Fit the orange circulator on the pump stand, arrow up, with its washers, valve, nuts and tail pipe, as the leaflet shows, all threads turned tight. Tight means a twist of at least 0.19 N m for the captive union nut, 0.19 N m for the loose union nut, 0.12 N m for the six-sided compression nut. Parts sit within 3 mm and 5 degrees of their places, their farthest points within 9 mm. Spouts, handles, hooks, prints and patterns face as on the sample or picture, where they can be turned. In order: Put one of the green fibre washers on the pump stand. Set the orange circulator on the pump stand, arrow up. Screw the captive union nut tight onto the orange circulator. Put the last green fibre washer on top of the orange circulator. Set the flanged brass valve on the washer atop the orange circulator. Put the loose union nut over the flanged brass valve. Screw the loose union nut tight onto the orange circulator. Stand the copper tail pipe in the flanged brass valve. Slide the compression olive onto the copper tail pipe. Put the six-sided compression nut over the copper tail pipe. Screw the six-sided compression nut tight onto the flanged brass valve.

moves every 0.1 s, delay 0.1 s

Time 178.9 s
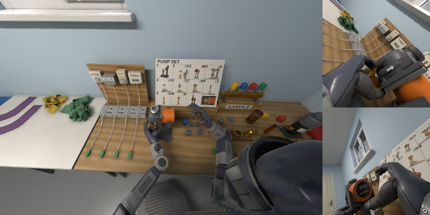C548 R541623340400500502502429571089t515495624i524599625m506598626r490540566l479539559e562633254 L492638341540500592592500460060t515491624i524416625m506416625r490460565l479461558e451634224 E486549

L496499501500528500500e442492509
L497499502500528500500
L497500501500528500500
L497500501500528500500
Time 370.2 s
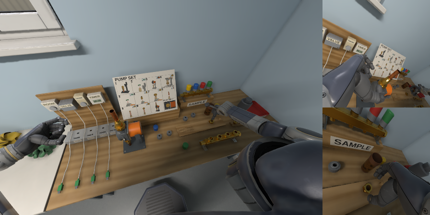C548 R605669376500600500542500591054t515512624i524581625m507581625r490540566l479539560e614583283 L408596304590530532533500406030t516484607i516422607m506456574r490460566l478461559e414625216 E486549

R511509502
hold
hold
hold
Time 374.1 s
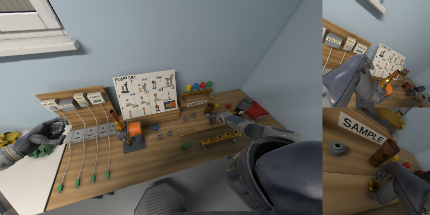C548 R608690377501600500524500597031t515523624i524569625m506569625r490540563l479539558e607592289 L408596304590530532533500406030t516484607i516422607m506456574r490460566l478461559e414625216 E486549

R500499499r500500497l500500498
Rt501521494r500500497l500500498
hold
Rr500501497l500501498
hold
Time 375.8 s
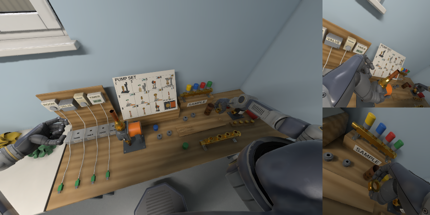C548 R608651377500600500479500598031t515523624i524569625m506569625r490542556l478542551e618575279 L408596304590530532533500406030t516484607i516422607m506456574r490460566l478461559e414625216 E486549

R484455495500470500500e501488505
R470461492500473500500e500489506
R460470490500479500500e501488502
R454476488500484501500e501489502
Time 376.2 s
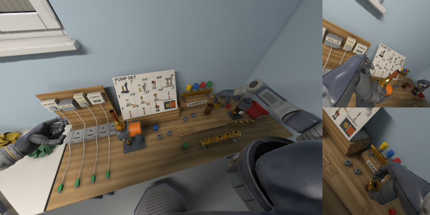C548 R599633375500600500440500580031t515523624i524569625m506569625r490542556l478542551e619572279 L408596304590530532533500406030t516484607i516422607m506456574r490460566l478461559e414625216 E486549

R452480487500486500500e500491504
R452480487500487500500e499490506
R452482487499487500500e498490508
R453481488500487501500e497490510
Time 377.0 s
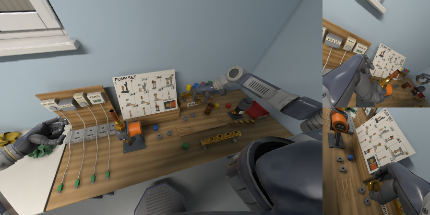C548 R557616365500600500413500549031t515523624i524569625m506569625r490543556l478542551e618561286 L408596304590530532533500406030t516484607i516422607m506456574r490460566l478461559e414625216 E486549

R453481487500487501500e488492521
R453481488500487501500e486492523
R453481487500487500500e484491524
R452481487500487500500e480491527
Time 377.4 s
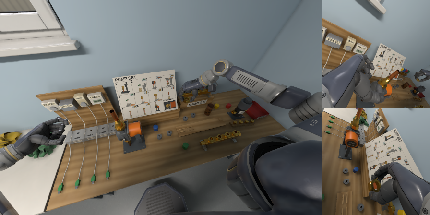C548 R533607359500600500404500528030t514523624i524569625m506569625r490543556l478542551e611556298 L408596304590530532533500406030t516484607i516422607m506456574r490460566l478461559e414625216 E486549

R452481488500487500500e478491527
R452480488500487501500e475490527
R453481487500487501500e472492527
R453481487500487500500e470492526
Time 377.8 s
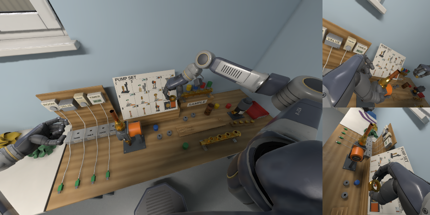C548 R514599355500600500401500510030t514523624i524569625m506569625r490543556l478542551e603553306 L408596304590530532533500406030t516484607i516422607m506456574r490460566l478461559e415625216 E486549

R453481487500487500500e466493526
R453481488500487500500e462492525
R454481488500487501500e461492522
R457482488500488501500e463494518
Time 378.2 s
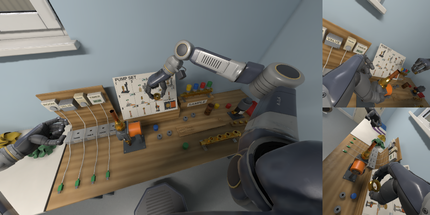C548 R493591350500600500401500490030t514523624i524569625m506569625r490543556l478542551e588549318 L408596304590530532533500406030t516484607i516422607m506456574r490460566l478461559e415625215 E486549

R466486490500491500500e467495514
R477490493500494500500e476496509
R490495496
R499498498501499501500
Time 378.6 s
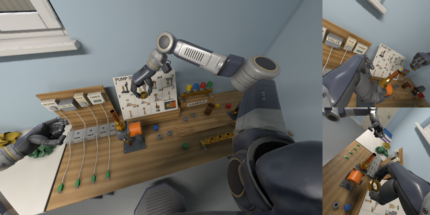C548 R480586346500600500403500477030t514523624i524569625m506569625r490543556l478542551e574546324 L408596304590530532533500406030t516484607i516422607m506456574r490460566l478461559e415625215 E486549

hold
hold
hold
hold
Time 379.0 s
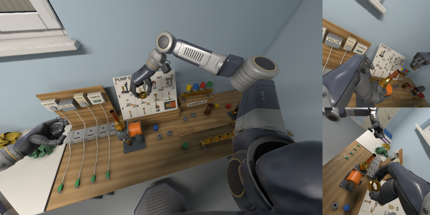C548 R480586346499600500403500477030t514523624i524569625m506569625r490543556l478542551e574546324 L408596304590530532533500406030t516484607i516422607m506456574r490460566l478461559e415625215 E486549

R501500499
hold
R502500499
hold
hold
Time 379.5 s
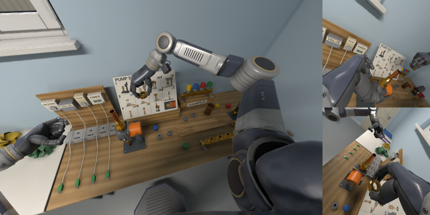C548 R480586346499600500403500477030t514523624i524569625m506569625r490543556l478542551e574547324 L408596304590530532533500406030t516484607i516422607m506456574r490460566l478461559e415625215 E486549

Rt502521494i498488497m500489496
B500505500
B500515500
B499528500
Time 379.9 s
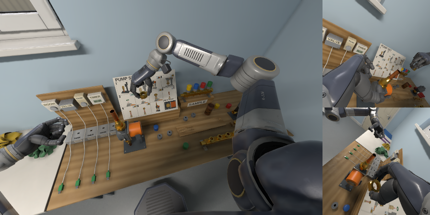C548 R480586346499600500403499477031t514523624i523569625m506569625r490543556l478542551e574547324 L408596304590530532533500406030t516484607i516422607m506456574r490460566l478461559e414625215 E486549

R494499497500500499500 B499540500
B499548500
B499552500
B498551499
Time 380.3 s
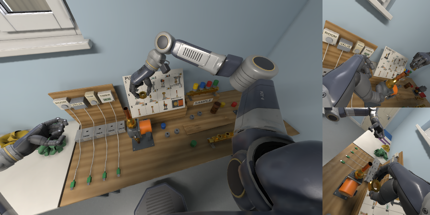C548 R479586346500600500403500477031t514523624i523569625m506569625r490543556l478542551e576546325 L407596304590530532533500406030t516484607i516422607m506456574r490460566l478461559e417625216 E486549

B499545499
B499535500
B499524500
B500511500
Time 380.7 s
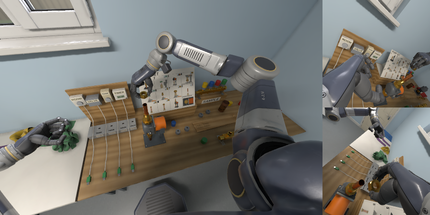C548 R481586347500600500403500477031t514523624i523569625m506569625r490543556l478542551e578546325 L409597304590529532533500406030t516484607i516422607m506456574r490460566l478461559e418625217 E486549

hold
hold
hold
hold
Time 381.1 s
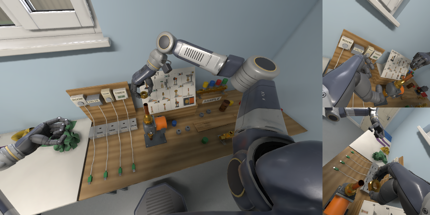C548 R480586347500600500403500477031t514523624i523569625m506569625r490543556l478542551e574547324 L408596304590530532533500406030t516484607i516422607m506456574r490460566l478461559e414625215 E486549

hold
hold
hold
hold
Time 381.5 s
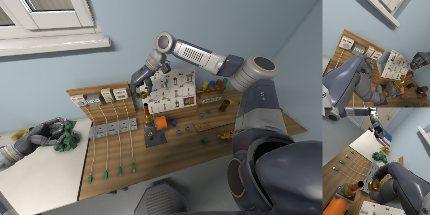C548 R480586346500600500403500477031t514523624i523569625m506569625r490543556l478542551e575546324 L408596304590530532533500406030t516484607i516422607m506456574r490460566l478461559e415625216 E486549

hold
R505504500
R505508501
R503506500
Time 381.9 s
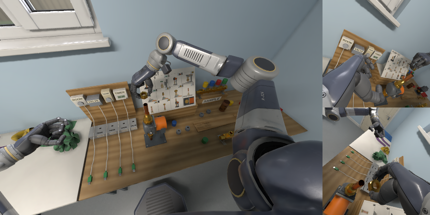C548 R481588347500600500403500477031t514523624i523569625m506569625r490543556l478542551e575548324 L408596304590530532533500406030t516484607i516422607m506456574r490460566l478461559e415625215 E486549

R502501499
hold
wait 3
Lt500501501i500499502m500500501
Lt501504508i500493510m500499511
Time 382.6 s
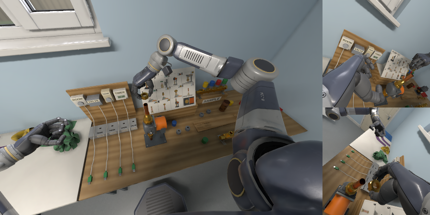C548 R481589347500600500403500477031t514523624i523569625m506569625r490543556l478542551e575548324 L408596304590530532533500406030t516484607i516422607m506456574r490460566l478461559e415625215 E486549

Lt503513515i502483517m499486535
Lt499522514i505477513m499463546
Lt498522508i507483506m501443537
R501500499 Lt498514502i506494501m501452515
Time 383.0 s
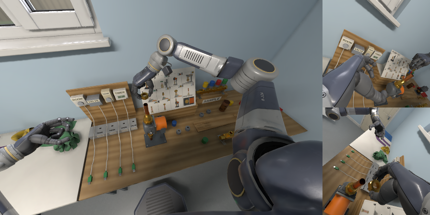C548 R481589347500600500403500477031t514523624i523569625m506569625r490543556l478542551e575548324 L408596304590530532533500406081t516506624i520397624m505422623r490460566l478461559e415625215 E486549

Li503497500m501473502
Lt500502500m500490499
hold
L507503502500500499500t499492501i500512501m500510500
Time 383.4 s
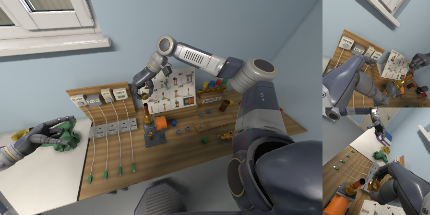C548 R481589347500600500403500477031t514523624i523569625m506569625r490543556l478542551e575548324 L408596304590530532533500406096t516512623i523394624m506394625r490460566l478461559e415625215 E486549

L519509508501500497500t499488501i500515501m500512500
L530514514502500496500t500487501i500513501m500511500
L538518518502500495500t500489500i501510500m500512500
L541520520502500494500t500491500i500505500
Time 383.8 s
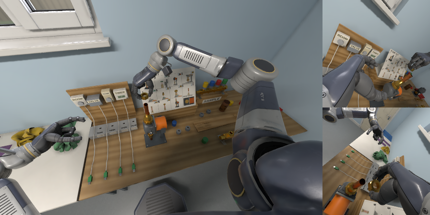C548 R481589347500600500403500477031t514523624i523569625m506569625r490543556l478542551e575548324 L417601309591525532533500406075t515499625i523409626m506407625r490460566l478461559e422629218 E486549

Rt503522495m500489497 L542521520502500494500t500495500i500503500m500505500
L542521519502500494500
L541521519503499494500t500495500i500503500m500502500r500500498l501500499
L540521519503499494500t500499500i500500499m500501500r499500500l501500501
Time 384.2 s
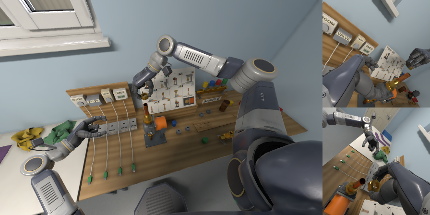C548 R481589347500600500403500477031t515523624i523569625m506568626r490543556l478542551e575548324 L435610318593514533533500406063t515492625i523414626m506414626r490460566l478461559e442634223 E486549

L541521520502500494500t500495500i500502500m500504500r500500499l500500499
L541520520502500494500t500501500i501500500m501500500r500500501l500500501e532496505
L541518519502500495500i500501500e530495504
L542515518501500496500m500499500e525495502
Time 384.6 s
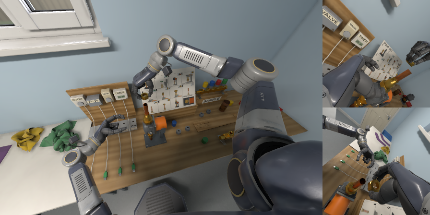C548 R481589347500600500403500477031t515523625i523569625m507568626r490543556l478542551e575548324 L453619328594504533533500406058t515489625i524416625m506416626r490460566l479461559e460633225 E486549

L545511517501500497500
L542506515
L536502512
L526500508
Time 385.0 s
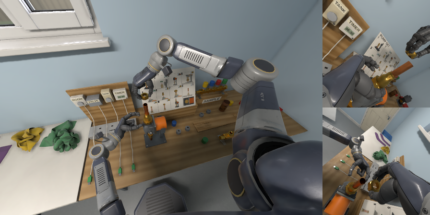C548 R481589347500600500403500477031t515523625i523569625m507568626r490543556l478542551e575548324 L472623335594500533533500406060t515491625i524416625m506416626r490460566l479461560e469631226 E486549

L517499505
L512499503e507498502
L511500502e507498502
L509499501
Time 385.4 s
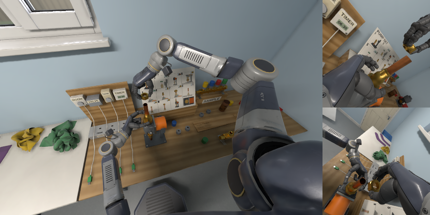C548 R481589347500600500403500477031t515523625i523569625m507568626r490543556l478542551e575548324 L480623338594500533533500406060t515491625i524416625m506416626r490460566l479461560e472630226 E486549

hold
hold
hold
R500500488t501522494i499489497m500490496
R501501479 L500500499
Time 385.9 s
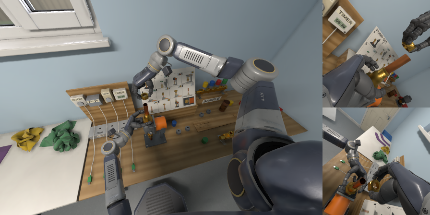C548 R481589347500600500403500477031t515523625i523569625m507568626r490543556l478542551e575548324 L482623339594500533533500406060t515491625i524416625m506416626r490460566l479461560e473629226 E486549

R502502478e509497496
R501503483
R500506489 L500499498
R500507496
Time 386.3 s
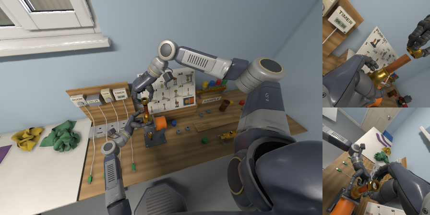C548 R481590339500600500403500477031t515523625i524569625m507568625r490543556l478542551e578548323 L482623339594501533533500406060t515491625i524416625m506416626r490460566l479461560e473630226 E486549

R500504499
hold
hold
hold
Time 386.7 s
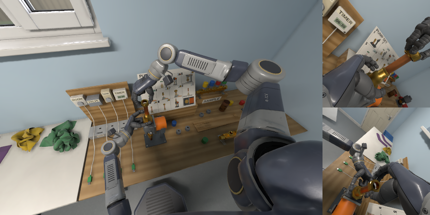C548 R481592338500600500403500477031t515523625i524569625m507568625r490543556l478542551e579548322 L482623339594501533533500406060t515491625i524416625m506416626r490460566l479461560e473629226 E486549

hold
hold
R498499498
hold
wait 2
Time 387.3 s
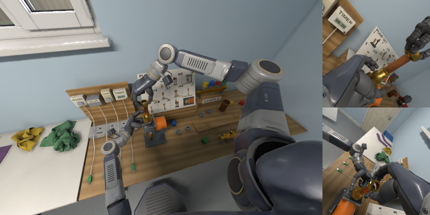C548 R481592338500600500403500477031t515523625i524569625m507568625r490543556l478542551e578548323 L482623339594501533533500406060t515491625i524416625m506416626r490460566l479461560e473629226 E486549

R501502499
R502504499
R501506499
R500507499
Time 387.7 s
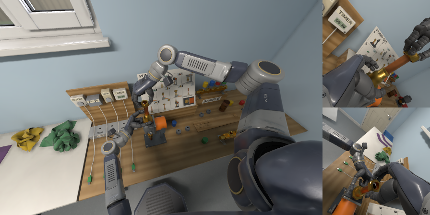C548 R481593338500600500403500477031t515523625i524569625m507568625r490543556l478542551e579549322 L482623339594501533533500406060t515491625i524416625m506416626r490460566l479461560e473629226 E486549

R500507498
R500506498
R500505499
R500504499
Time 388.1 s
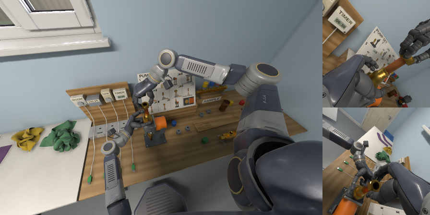C548 R482597338500600500403500477031t515523625i524569625m507568625r490543556l478542551e579551323 L482623339594501533533500406060t515491625i524416625m506416626r490460566l479461560e473629226 E486549

R500502498
Lr499500500
hold
hold
R499509499t503529490i498486496m499486495e498501501 Lt500496500i500505500m500505500
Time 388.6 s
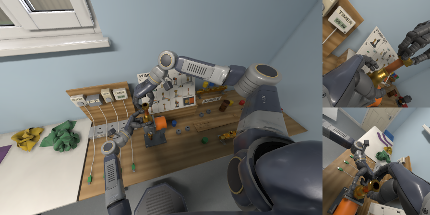C548 R482598338500600500403500477031t515523625i524569625m507568625r490543556l478542551e579552323 L482623339594501533533500406060t515491625i524416625m506416626r489460566l479461560e473629226 E486549

R499518499t503531489i498485495m499485494 Lr501500500
R499521499t503531489 Lt500496500i500505500m500505500
R500520499i498484495 Lt500496500i500505500m500505500
R500518499 Lt500496500i500505500m500505500
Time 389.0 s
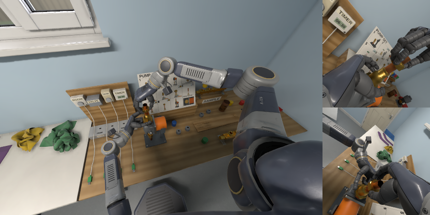C548 R481604339500600500403500477030t515523624i523569625m507568625r490543556l478542551e579555323 L482623339594501533533500406051t515487625i524421625m506420626r490460566l479461560e473629226 E486549

R500516499 Lt500496500i500505500m500506500
R499512498 Lt500496500i500505500m500506500
R500508498e498499500 Lt500496500i500504500m500506500
Re498498501 Lt500495500i500504500m500503500
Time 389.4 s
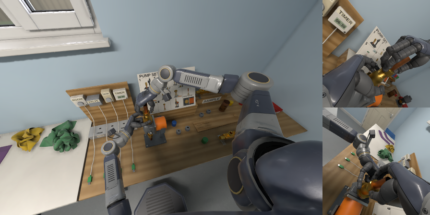C548 R481612339500600500403500477030t515523624i523568625m507568625r490543556l478542551e579559323 L482623339594501533533500406040t515483625i524427625m506427626r490460566l479461560e473629226 E486549

Lt500495500i500499500m500500499
Lt500495500
Lt500495500i500499500
Lt500495500
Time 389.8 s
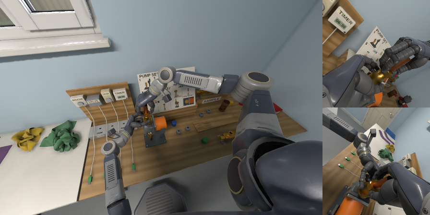C548 R481612339500600500403500477030t515523624i523568625m507568625r490543556l478542551e579558323 L482623339594501533533500406034t515477625i524428625m506428625r490460566l479461560e473630226 E486549

Lt500494499i500503500m500503500
Lt501483495i499509498m500509497r500500498l500500498
Lt502472490i499514496m500514495r500500497
Lt503470488i498515496m500515494l501500497
R499501499500502499500t502530490i499485496 Lt503470489m499516495r500500497
R499501498500505499500 Lr500500497l501499497
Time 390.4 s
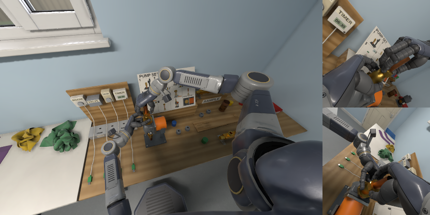C548 R481612339500600500403500477030t515523624i523568625m507568625r490543556l478542551e579558323 L482623339594501533533500406029t515473624i524430625m507429625r490460563l479461557e473630226 E486549

R500501498500511500500 Li498515496
R499501499500519500500t503529490i498486496m499486495e507484496 Lr500500497l500500498
R499501499500526500500e504468495 Ll500500498
R499501499500531500500 Lr500499497l500500498
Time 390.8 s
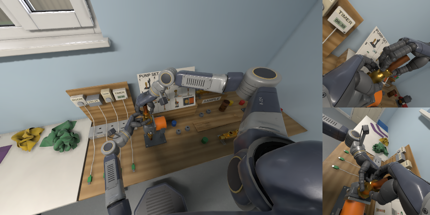C548 R481612339500600500400500499030t514523624i524568625m507568625r490543556l478542551e581554322 L482623339594500533533500406029t515473624i523430625m506429625r491460560l479460554e473629226 E486549

R499501499500533500500
R500501499500532500500e490469496 Lm500516494l500499498
R500502499500531500500e491490501 Lr499499498
R500502499500531499500e491511507
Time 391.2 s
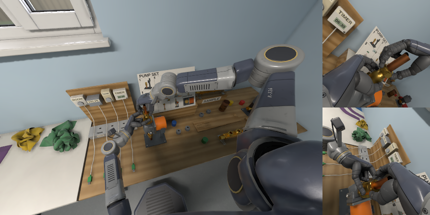C548 R481612339500600500411500545030t514523624i524568625m507568625r490543556l478542551e579538320 L482623339594500533533500406029t515473624i523430625m506429625r491459557l479459552e473630226 E486549

R500501500500535499500
R500501500500540500500
R500501500500543500500t504529491i499487496
R500501500500547500500
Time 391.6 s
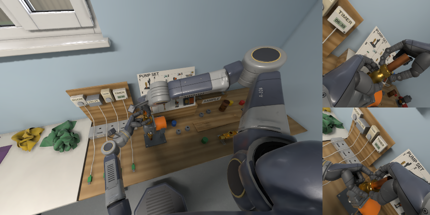C548 R481612339500600499447501585030t514523624i524568625m507568625r490543556l478542551e573540323 L482623339594501533533500406029t515473624i523430625m506429625r490458556l478459551e473630226 E486549

R500501500501550499500e449502510
R501501500501551499500
R501501500500552499500e450507504
R501501499500552499500e454508501
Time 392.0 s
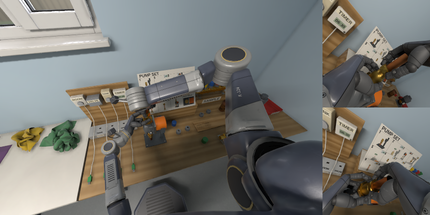C548 R481612340500600499528501596030t515523624i524568625m507568625r490543556l478542551e548542327 L482623339594501533533500406029t515473624i523430625m506429625r490458556l478459551e473630226 E486549

R502502499500551499500e456496495
R502502498500551499500e459486490
R502501498501549499500e464488489
R501501499501539500500e475495492
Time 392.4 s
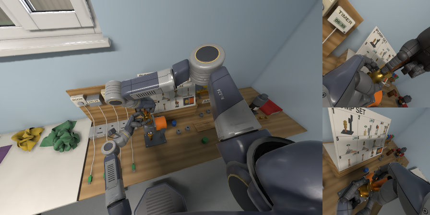C548 R482612340500600500582500558030t515523624i524568625m507568625r490543556l478542551e535539325 L482623339594500533533500406029t515473624i524430625m506429625r490458556l478459551e473630226 E486549

R501501499500527500500e484499495
R501501498500514500500
R501501498500505500500t505529491
hold
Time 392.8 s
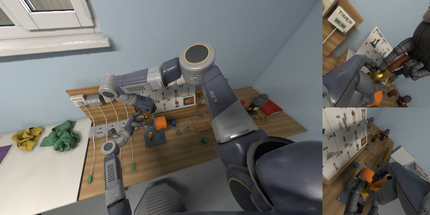C548 R482612340500600500596500528030t515523624i524568625m507568625r490543556l478542551e527537323 L482623339594500533533500406029t515473624i523430625m506429625r490458556l478459551e473630226 E486549

hold
R500501498t502520495i498491498m499491497
Rt500505499i500498499m500498499
R500501498500499500500t499499500i500501500m500501500
